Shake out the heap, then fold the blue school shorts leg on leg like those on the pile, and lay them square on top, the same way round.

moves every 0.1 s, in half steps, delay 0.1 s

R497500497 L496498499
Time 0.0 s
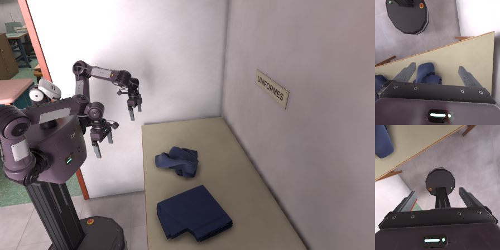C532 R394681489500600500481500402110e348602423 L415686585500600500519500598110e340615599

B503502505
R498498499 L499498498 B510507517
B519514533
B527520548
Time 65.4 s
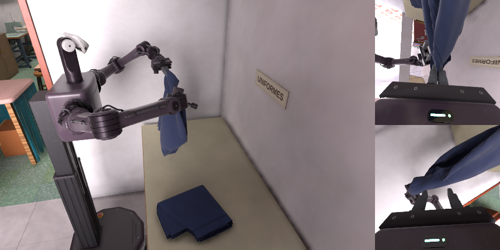C532 R478632537481531593473590465050e429602418 L472615568546535418587500549003e375624650

hold
hold
hold
hold
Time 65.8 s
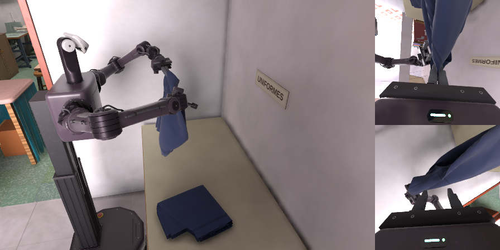C532 R478632537481531593473590465050e429602418 L472615568546535418587500549003e375624650

hold
hold
hold
hold
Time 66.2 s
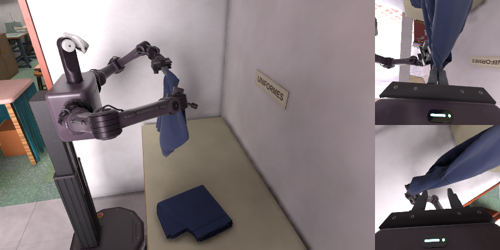C532 R478632537481531593473590465050e429602418 L472615568546535418587500549003e375624650

hold
hold
hold
hold
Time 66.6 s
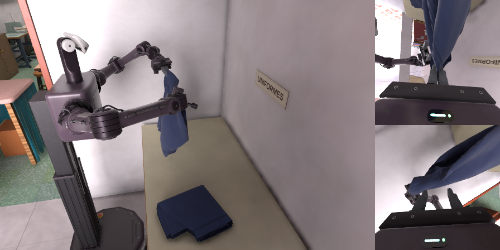C532 R478632537481531593473590465050e429602418 L472615568546535418587500549003e375624650

hold
hold
hold
hold
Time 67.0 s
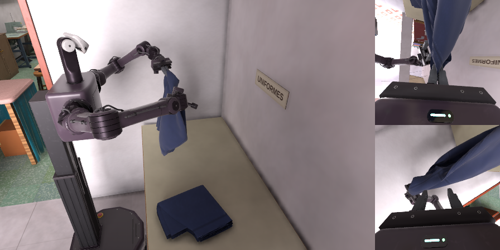C532 R478632537481531593473590465050e429602418 L472615568546535418587500549003e375624650

hold
hold
hold
hold
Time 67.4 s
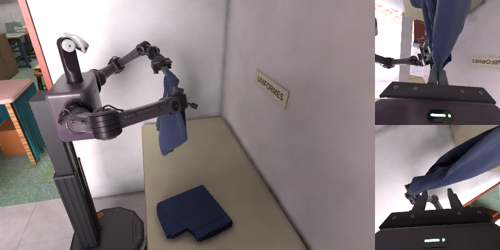C532 R478632537481531593473590465050e429602418 L472615568546535418587500549003e375624650

hold
hold
hold
hold
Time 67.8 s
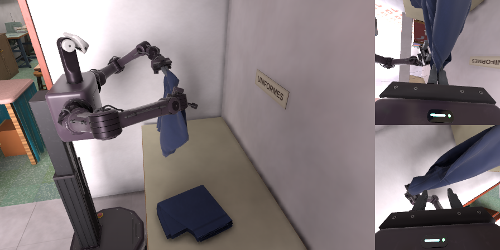C532 R478632537481531593473590465050e429602418 L472615568546535418587500549003e375624650

hold
hold
hold
hold
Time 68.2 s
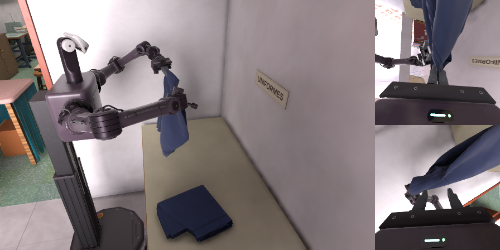C532 R478632537481531593473590465050e429602418 L472615568546535418587500549003e375624650

hold
hold
hold
hold
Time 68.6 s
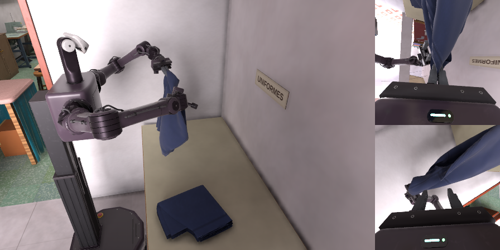C532 R478632537481531593473590465050e429602418 L472615568546535418587500549003e375624650

hold
hold
hold
hold
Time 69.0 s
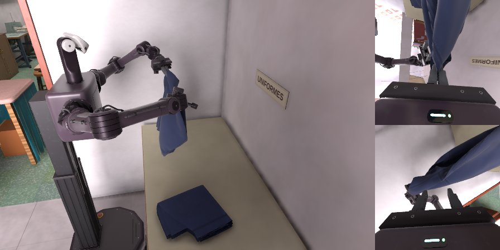C532 R478632537481531593473590465050e429602418 L472615568546535418587500549003e375624650

hold
hold
hold
hold
hold
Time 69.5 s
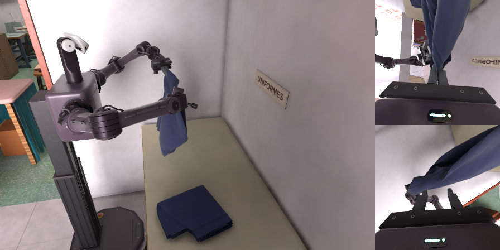C532 R478632537481531593473590465050e429602418 L472615568546535418587500549003e375624650

hold
hold
hold
hold
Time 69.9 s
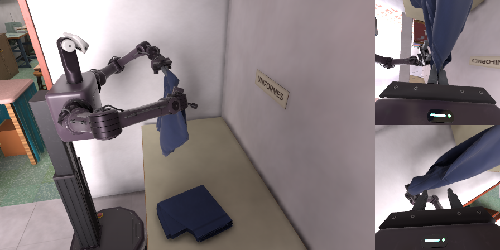C532 R478632537481531593473590465050e429602418 L472615568546535418587500549003e375624650

hold
hold
hold
hold
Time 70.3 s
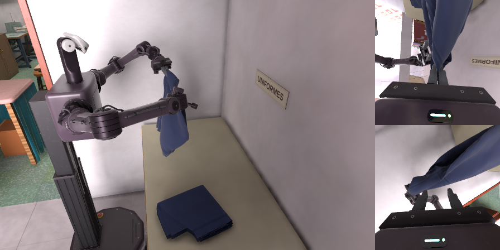C532 R478632537481531593473590465050e429602418 L472615568546535418587500549003e375624650

hold
hold
hold
hold
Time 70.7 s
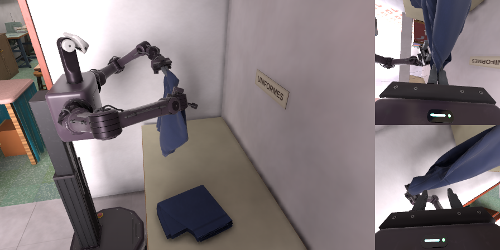C532 R478632537481531593473590465050e429602418 L472615568546535418587500549003e375624650

hold
hold
hold
hold
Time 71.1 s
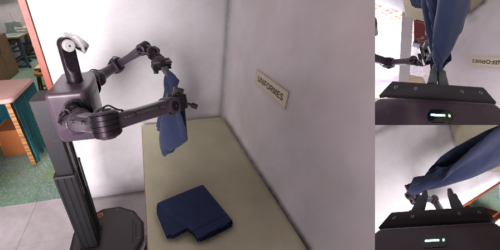C532 R478632537481531593473590465050e429602418 L472615568546535418587500549003e375624650

hold
hold
hold
hold
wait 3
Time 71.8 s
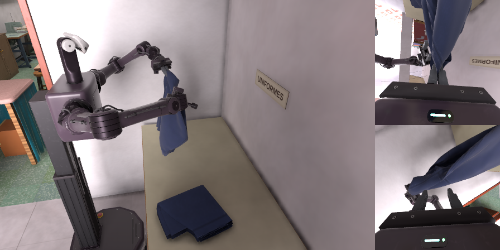C532 R478632537481531593473590465050e429602418 L472615568546535418587500549003e375624650

hold
hold
hold
hold
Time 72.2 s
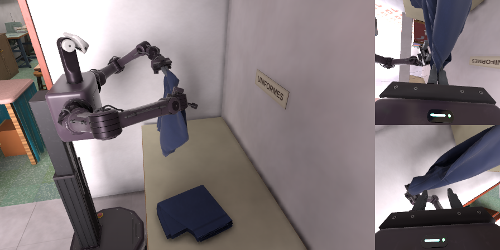C532 R478632537481531593473590465050e429602418 L472615568546535418587500549003e375624650

hold
hold
R497500495500502506500 L499498498501500496500
R499500489500506515500 L499498498504502493500
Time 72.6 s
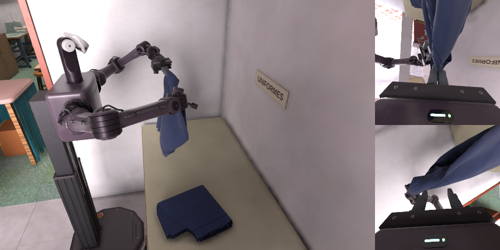C532 R478632537481530593472590465050e429602418 L472615568546535418587500549003e375624650

R498500485498508522500e499504498 L497496497505506489500
R499502483499508527500 L497494497504508487500
R499504481498510531500 L498496499504508485500
R499506481497512532500 L498496499506508485500
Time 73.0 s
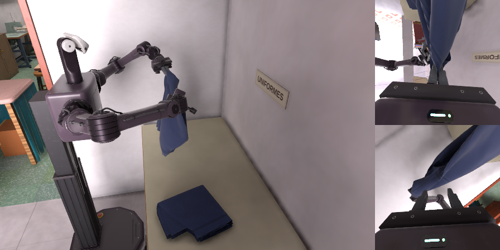C532 R479632534481528594455583466050e428603416 L473614568545534417589490544003e376625650

R497506481498512535500 L499496498506508485500
R499504481498512535500 L499496498507508483500
R499506481497512532500 L497496497507508483500
R499506481497512532500 L497494497507508483500
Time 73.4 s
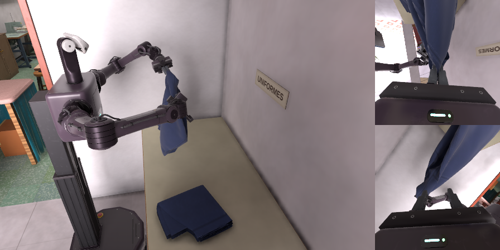C532 R479634530483525595429565471050e425608412 L473614568543533416590476537003e376625650

R499508483498512535500 L498494499507508483500
R498510485498512535500 L498496499507508483500
R498508485497512532500 L499496498505510483500e502492499
R498510485497512532500 L497496497505510483500
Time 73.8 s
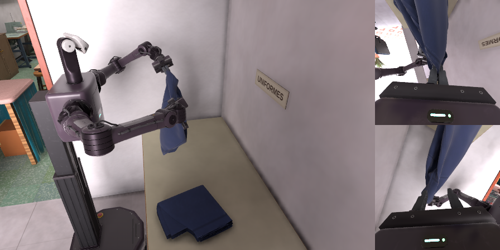C532 R479636526486522597412543478050e423612409 L473614567542532415588463529003e376624650

R498510485499512533500 L496496499507508483500
R496510486499510533500 L496496499507508483500
R497510487497510532500 L498496499507508483500
R497512489497512534500 L498496499506508485500
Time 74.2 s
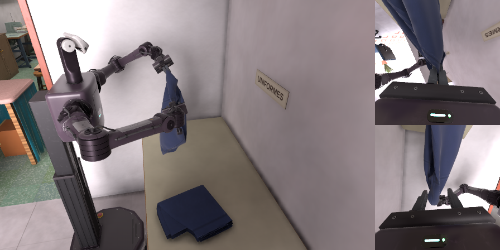C532 R479638524489520597404522484050e421614407 L473613567540531414585452522003e376623650

R496510491498512535500 L498496499506508485500
R496510493498510535500 L496496499507508483500
R496512493498510535500 L496496499504508485500
R496514493501508534500 L498496499504508487500
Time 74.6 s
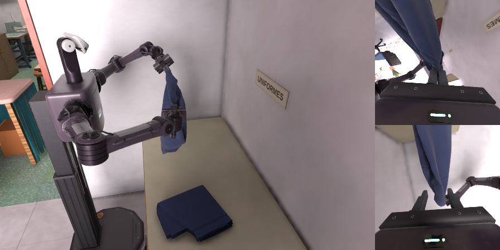C532 R479641522492519598400494493050e419617405 L473613567539531413580441515003e377623650

R494516492501506534500 L498498499506508487500
R496516493500508535500e503504503 L496496499506506487500
R494516492500508535500 L496496499506506487500
R494516492501506534500 L496496499506508487500
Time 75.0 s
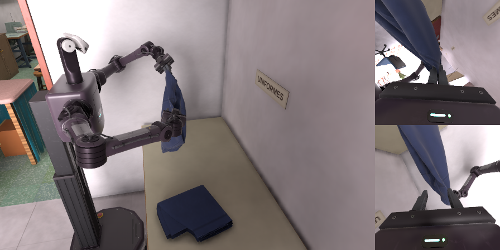C532 R479645520493517598405468498050e418619404 L473613567537531412574434508003e378622650

R493518494500506535500 L496496499504508487500
R493520494500508535500 L498498499504506485500
R493522494501508534500 L498498499506506487500
R493522494501508534500 L496496499506506487500
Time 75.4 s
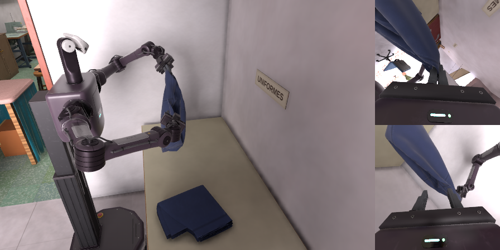C532 R478650519494514599418443503050e417621403 L474613567535530411567426501003e378622649

R493522494500506535500 L496496499506508487500
R493522494500506535500 L496496499506508487500
R495522495500508535500 L498496499504506487500
R493520494502508532500 L498498499504506487500
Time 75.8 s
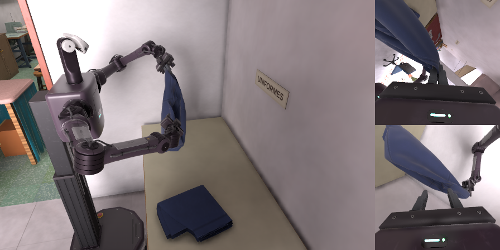C532 R477655518496512599436423507050e416624403 L474612567533531411560420494003e379621649

R495512496501504519500 L496498501503504490500
hold
hold
R496498501
hold
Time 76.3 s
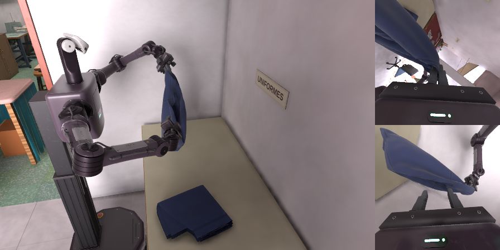C532 R477657517497511599446416508050e416625402 L474612567533531411555417492003e379621649

R496502499500500506500 L498496499501502498500
R497512497500504521500 L498496499504504493500
R495520496500506531500 L496496499505506489500
R495522496501508534500 L496496499506508487500
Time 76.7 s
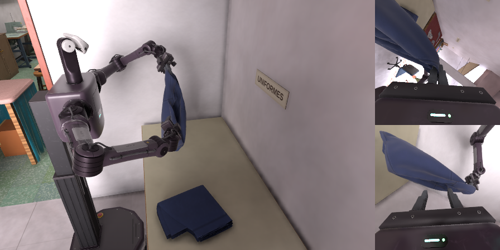C532 R477659517498511599456411509050e415627402 L474612568532531411552415489003e380620649

R495522496501508534500 L496498499504508485500
R495522496500506535500 L498498499504506485500
R495522496500506535500e508500502 L498498501506506487500
R496522499500508535500 L498496499506506487500
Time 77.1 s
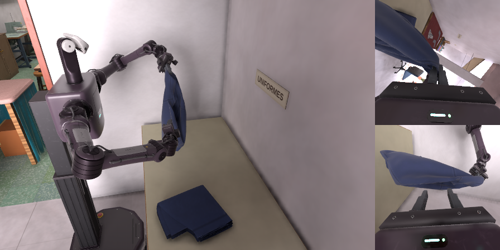C532 R476665517500510600482402510050e415628402 L474612567530532410542411483003e381620648

R496520499500508535500 L496496499505506489500
R494520498500506535500 L496496499503506490500
R496518501500504535500 L496496499502504492500
R496518501500502535500 L498498499502504492500
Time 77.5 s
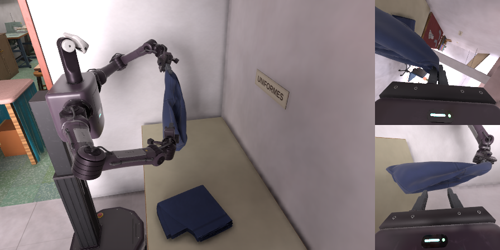C532 R476669516502510599506401510050e415629402 L474612567529532410535409479003e381619648

R495520503500502535503 L498498499502504492500
R495520503500504535500 L498496499502504492500
R495520503500504535500 L498496501504502493500
R495518503500504535500 L496496501504502493500
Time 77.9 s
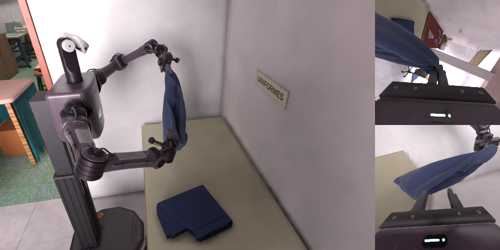C532 R475674517502510600534406509050e416631403 L474612567528532410530408476003e382618648

R495516505500504535504 L496496499502504494500
R494518507500504535500 L496496499502504494500
R496518507500504535500 L498498499502504492500
R496518507501504534500 L498498499502504492500
